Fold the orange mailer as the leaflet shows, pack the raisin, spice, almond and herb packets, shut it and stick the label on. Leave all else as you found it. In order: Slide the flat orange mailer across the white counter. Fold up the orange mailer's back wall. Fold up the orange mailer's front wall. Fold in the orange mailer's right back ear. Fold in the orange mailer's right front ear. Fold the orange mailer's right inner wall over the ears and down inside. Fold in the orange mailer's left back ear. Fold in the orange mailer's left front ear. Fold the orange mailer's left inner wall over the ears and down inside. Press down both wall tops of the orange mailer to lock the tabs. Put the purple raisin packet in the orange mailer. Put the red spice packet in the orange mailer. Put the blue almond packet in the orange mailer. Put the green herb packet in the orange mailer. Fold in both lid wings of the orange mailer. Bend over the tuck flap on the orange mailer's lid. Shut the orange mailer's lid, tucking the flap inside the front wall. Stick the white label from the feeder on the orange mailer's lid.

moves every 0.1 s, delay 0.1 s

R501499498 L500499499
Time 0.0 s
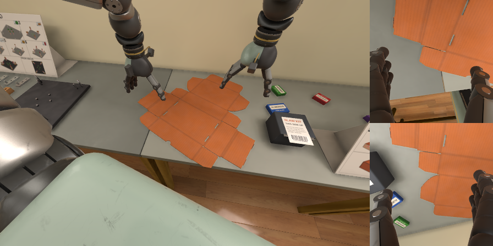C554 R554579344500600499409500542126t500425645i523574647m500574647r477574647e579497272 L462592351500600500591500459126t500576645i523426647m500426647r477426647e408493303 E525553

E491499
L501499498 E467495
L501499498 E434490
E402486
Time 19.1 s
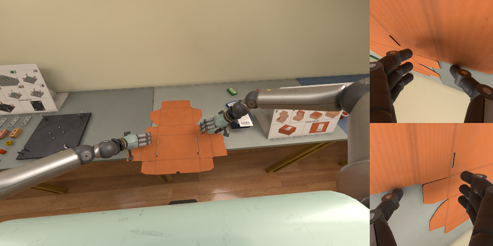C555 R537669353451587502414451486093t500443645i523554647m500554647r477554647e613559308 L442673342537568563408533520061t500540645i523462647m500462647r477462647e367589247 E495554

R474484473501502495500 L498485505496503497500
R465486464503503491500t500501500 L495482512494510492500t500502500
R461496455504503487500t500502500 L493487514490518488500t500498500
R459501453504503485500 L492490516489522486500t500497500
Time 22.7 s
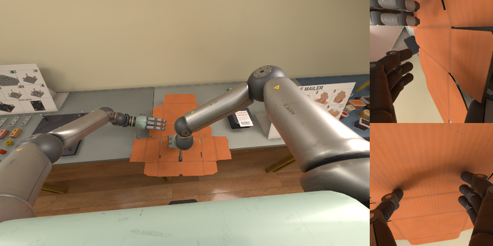C555 R495675337489589544401492493093t500443644i523554646m500554647r477554646e559563325 L467668358593537507464582544063t500542645i523462647m500462647r477462647e395595286 E495554

L509501501
Rt500503501 L520499501t500493500
L519496496t500493500
L510494490501501500500
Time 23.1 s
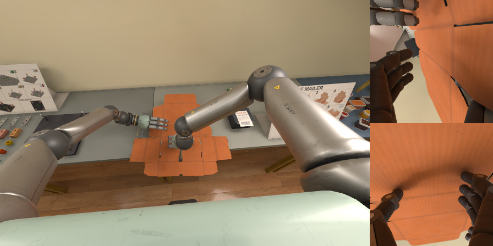C555 R495675337489589543401492493093t500443644i523554646m500554647r477554646e559563325 L471669359593537505465582545061t500540645i523462647m500462647r477462647e399594289 E495554

R501510498i500501502 L502493486511504502500t500493500
L500494482523508504500
Rt500504502 L499496480531511506500
L499497478536513508500
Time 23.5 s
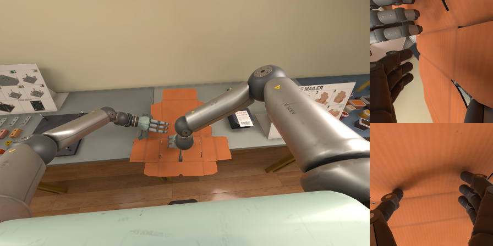C555 R495675336489590543401491493093t500443645i523554647m500554647r477554646e559563325 L471666354591540506466567566059t500539645i523462647m500462647r477462647e392593284 E495554

R501511498500500500500 L498498479539514508500
R501511498 L498501480539514508500
Rt500504501 L498503482537512509500t500496500
L498503483534511509500t500497500
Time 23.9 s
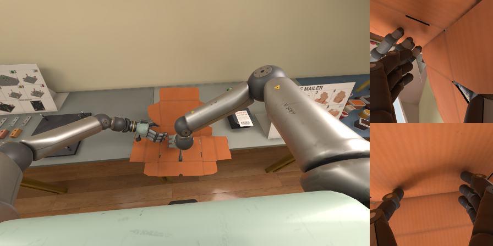C555 R495674337489589544401492493092t500444645i523554647m500554647r477554646e559563325 L470666346588546513478515596058t500538645i523462647m500462647r477462647e382589276 E495554

L500504483532509508500
Ri500501500 L503504483529505507500t500498500
L504510488519502505500
Rt500504500 L504518494t500499500
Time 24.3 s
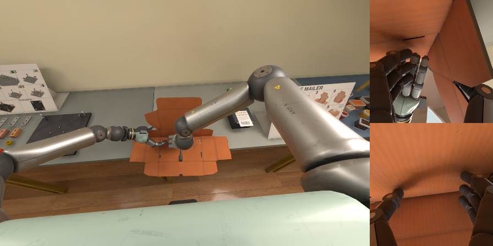C555 R495674337489589544401492493092t500444645i523554647m500554647r477554646e559563325 L470667341584548525489470595058t500538645i523462647m500462647r477462647e376588269 E495554

Rt500505500 L503517497
hold
Lt500499499
Li500496502
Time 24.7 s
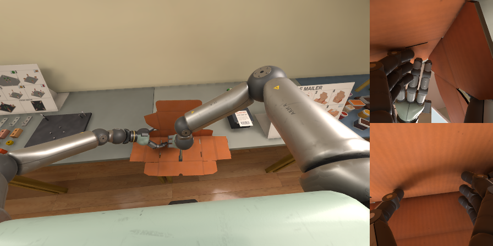C555 R495675338489589544401492493092t500444645i523555646m500554647r477554646e558564326 L470670341584548526490468594060t500539645i523465645m500462647r477462647e376590269 E495554

Li500495502
Ri500500501 Lt500498500
R502507496499498501500i500497501m500498500r500498500 L499510498i500493503
R508493490497493501500t500507500i500494500m500494500r500494500 L499511498502499501500
